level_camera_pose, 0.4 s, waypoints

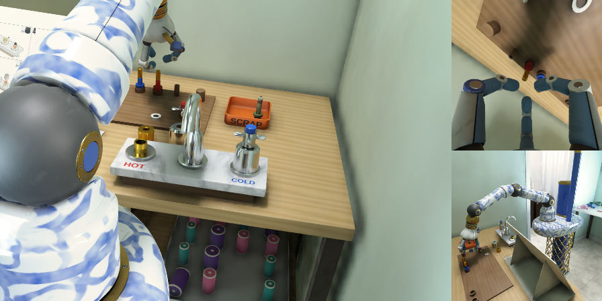R -132 415 1081, 1 93 38, -99 6 -13, 27, tips 0 -22 133, 19 11 132, -18 11 132. Base. Camera 1372, 5 52 85, 100 -10 0
R467604520501593538401506487027t500500500i500500500m500500500 B500500500

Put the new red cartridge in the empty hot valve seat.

R467614526501593538401506487028
